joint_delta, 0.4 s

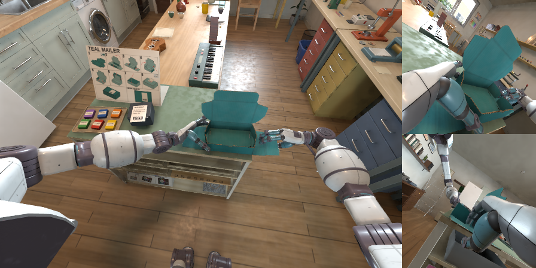R joints 34 35 -20 65 125 -89 -101, 603 -254 815, -1 75 -67, -1 67 75, 40, tips 21 28 153, 30 88 155, 6 89 155. L joints 51 50 -79 99 40 9 89, 591 28 838, -7 -94 -33, -100 8 0, 119, tips 22 16 151, 38 -178 119, 6 -151 152. Torso joints 538. Base. Head 8 55. Camera 139 10 1505, 57 8 -82, 14 -99 0

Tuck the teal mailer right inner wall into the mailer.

R487509509580502538555499t500500500i500499500m500501500 L501501500501500499500499t500497501i500500499m500504502 T499 E500499
